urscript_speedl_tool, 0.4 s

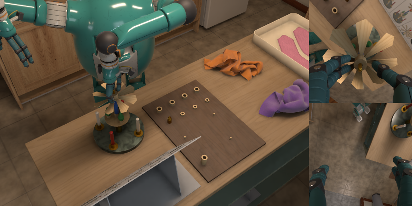R -492 745 901, 0 100 0, 84 0 -55, 126, tips 0 -75 146, 12 74 147, -12 74 147. L -147 870 830, -1 100 4, -14 4 -99, 42, tips 0 32 145, 12 -27 146, -12 -28 146. Base. Camera 1115, 0 74 67, 100 0 0

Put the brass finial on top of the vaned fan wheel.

speedl(in_tool([0.000, 0.000, 0.000, 0.00, 0.00, 0.00]), a=5) # right
rq_move(0) # right
set_thumb([0.000, 0.000, 0.000]) # right
set_index([0.000, 0.000, 0.000]) # right
set_middle([0.000, 0.000, 0.000]) # right
speedl(in_tool([0.020, -0.012, -0.057, 0.00, 0.00, 0.00]), a=5) # left
rq_move(174) # left
set_thumb([0.000, -0.008, 0.000]) # left
set_index([0.000, 0.000, 0.000]) # left
set_middle([0.000, 0.000, 0.000]) # left
set_base([0.000, 0.000, 0.000])
